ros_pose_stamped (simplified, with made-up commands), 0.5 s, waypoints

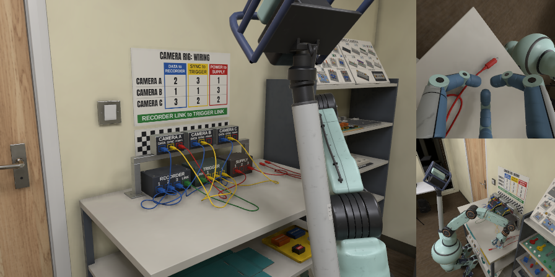R 288 -383 898, -54 13 -83, -19 94 27, 18, tips 0 -17 133, 15 9 132, -15 9 132. Base. Camera -403 773 1296, 77 -61 -20, -62 -79 0
pose: {position: {x: 0.2877, y: -0.3826, z: 0.8982}, orientation: {x: 0.130, y: -0.947, z: -0.107, w: 0.272}}
gripper: {position: 0.0183}
thumb: {thumb_x: 0.0000, thumb_y: -0.0168, thumb_z: 0.1326}
index: {index_x: 0.0146, index_y: 0.0089, index_z: 0.1323}
middle: {middle_x: -0.0153, middle_y: 0.0087, middle_z: 0.1324}
base: {forward: 0.0000, left: 0.0000, turn_left: 0.000}

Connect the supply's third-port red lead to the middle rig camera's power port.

pose: {position: {x: 0.2537, y: -0.3785, z: 0.8565}, orientation: {x: 0.111, y: -0.950, z: -0.113, w: 0.270}}
thumb: {thumb_x: 0.0000, thumb_y: -0.0167, thumb_z: 0.1326}
index: {index_x: 0.0145, index_y: 0.0088, index_z: 0.1324}
middle: {middle_x: -0.0154, middle_y: 0.0088, middle_z: 0.1323}
